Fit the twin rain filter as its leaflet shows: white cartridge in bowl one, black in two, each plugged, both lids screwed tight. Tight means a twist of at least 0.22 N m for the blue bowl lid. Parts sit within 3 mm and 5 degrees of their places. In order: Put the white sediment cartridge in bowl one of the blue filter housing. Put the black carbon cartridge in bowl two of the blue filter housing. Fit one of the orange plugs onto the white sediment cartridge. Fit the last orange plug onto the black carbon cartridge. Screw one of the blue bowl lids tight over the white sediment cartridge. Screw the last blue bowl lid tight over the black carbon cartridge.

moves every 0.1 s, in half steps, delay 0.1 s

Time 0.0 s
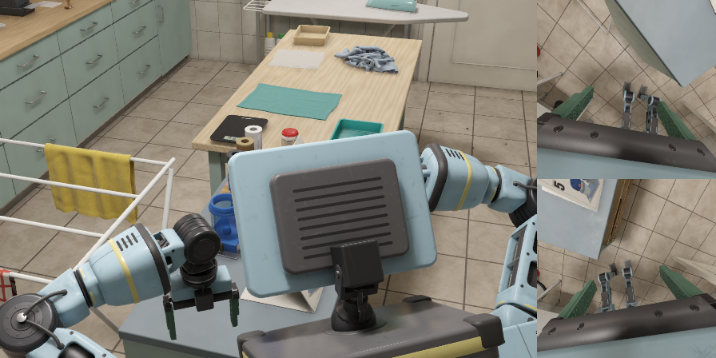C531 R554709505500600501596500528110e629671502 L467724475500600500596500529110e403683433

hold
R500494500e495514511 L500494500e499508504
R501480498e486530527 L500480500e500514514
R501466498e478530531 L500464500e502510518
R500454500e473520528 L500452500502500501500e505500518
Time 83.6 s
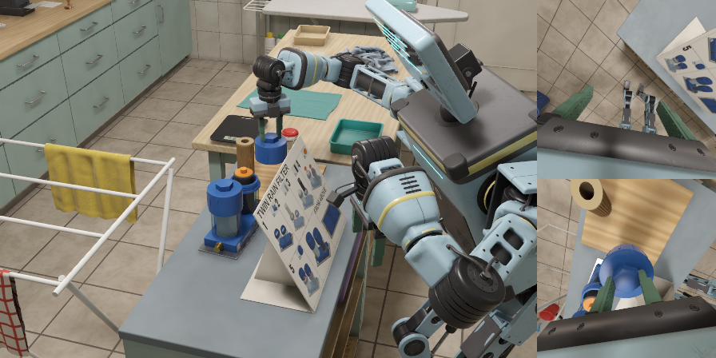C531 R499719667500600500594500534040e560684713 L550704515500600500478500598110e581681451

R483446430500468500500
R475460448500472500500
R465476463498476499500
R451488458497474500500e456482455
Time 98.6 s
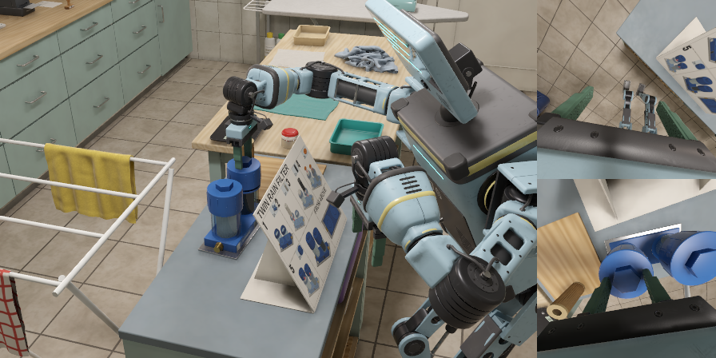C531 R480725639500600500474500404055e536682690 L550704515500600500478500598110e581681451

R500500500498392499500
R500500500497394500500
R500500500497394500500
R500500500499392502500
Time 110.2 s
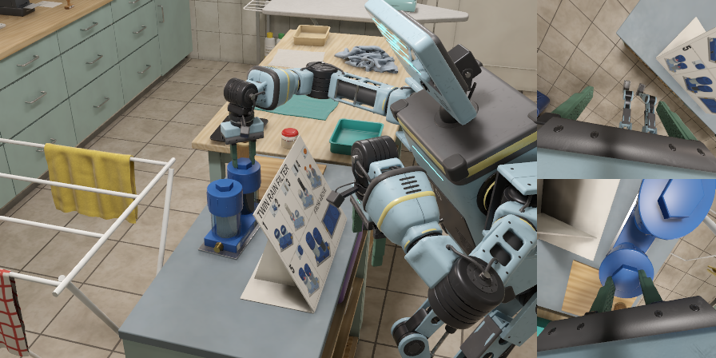C531 R480726639499600499407499464040e537683691 L550704515500600500478500598110e581681451

R501500498501550498500
R501500498501544498500
R500500497501538498500
R500500497501532498500
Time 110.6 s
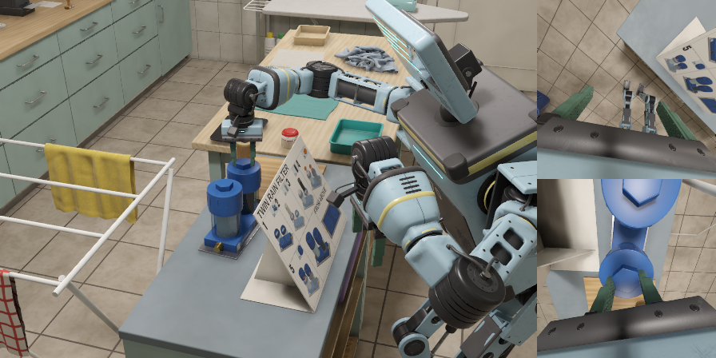C531 R480726639499600500400499505040e537682691 L550704515500600500478500598110e581681451

R500500497500520497500
hold
hold
R500500500500500500500
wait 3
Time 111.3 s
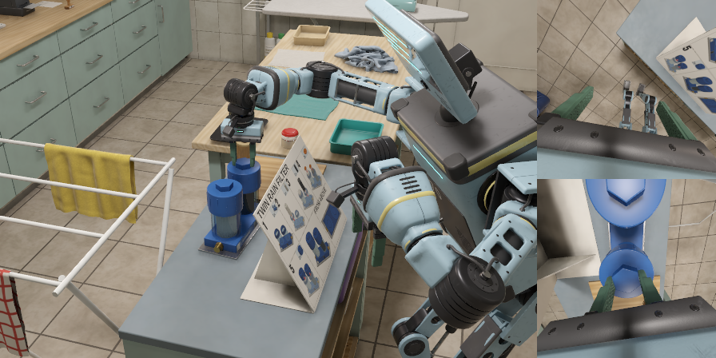C531 R480726639499600500401499516040e537682691 L550704515500600500478500598110e581681451

R498500499500500500515
hold
R501500498500502497500
hold
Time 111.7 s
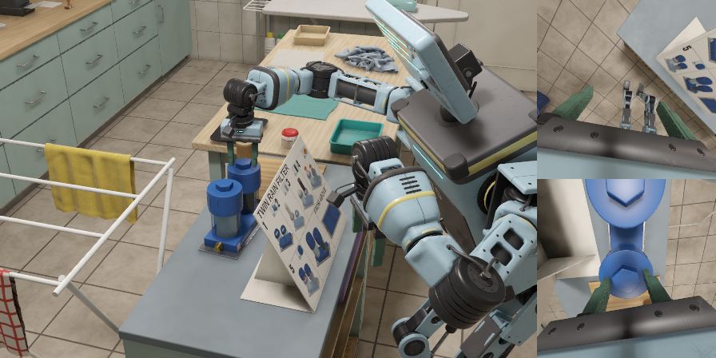C531 R480726639499600500401499516055e536682691 L550704515500600500478500598110e581681451

R500498500
R500480503
R504458505
R512440518
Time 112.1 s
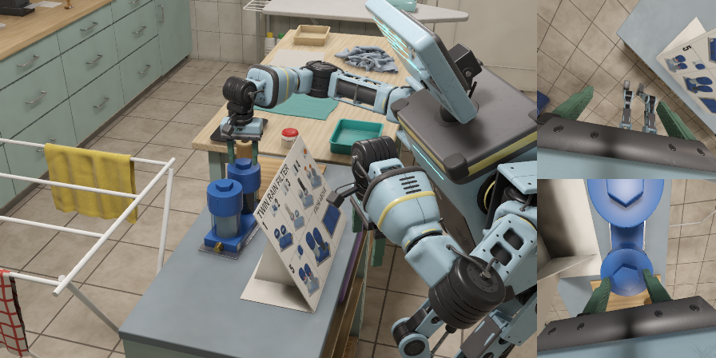C531 R480724639500600500401500517055e536681691 L550704515500600500478500598110e581681451

R522432532
R530436548
R536448557500498500500
R533466550
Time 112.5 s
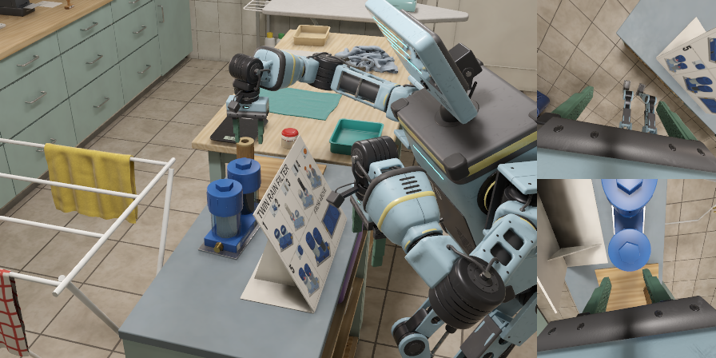C531 R485710647500600500401500517055e540677695 L550704515500600500478500598110e581681451

R524482536
R513492519
hold
hold
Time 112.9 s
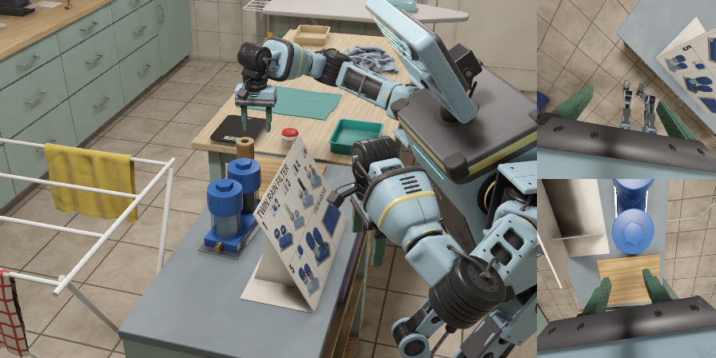C531 R490706654500600500401500516055e545676701 L550704515500600500478500598110e581681451

hold
hold
hold
hold
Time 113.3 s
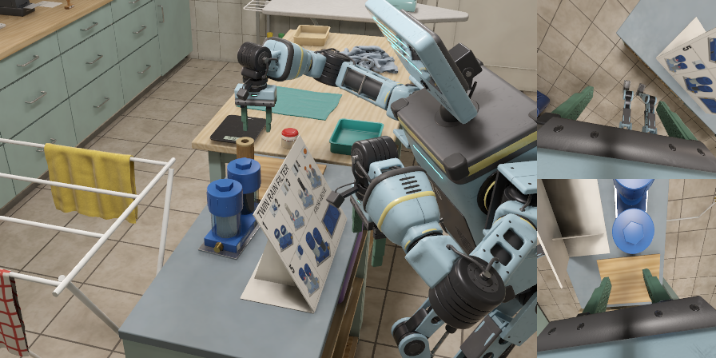C531 R490706654500600500401500516055e545676701 L550704515500600500478500598110e581681451

hold
hold
hold
hold
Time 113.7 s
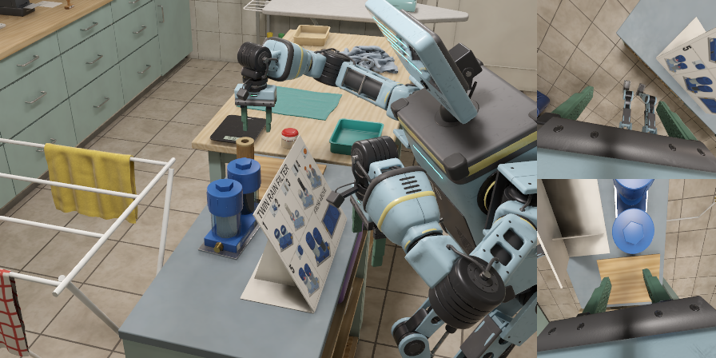C531 R490706654500600500401500517055e545676701 L550704515500600500478500598110e581681451

done
